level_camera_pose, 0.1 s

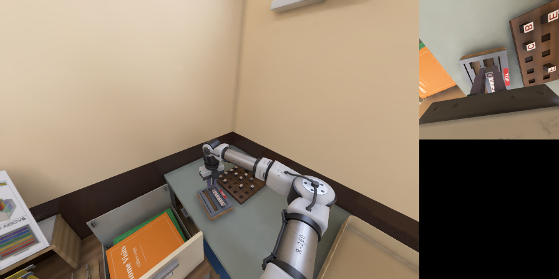R 10 549 505, 0 100 0, 88 0 47, 17. Base. Camera 1424, 0 49 87, 100 0 0
R502637376500600500588500547017 B500500500

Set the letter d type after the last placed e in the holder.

R503639376500600500588500547000
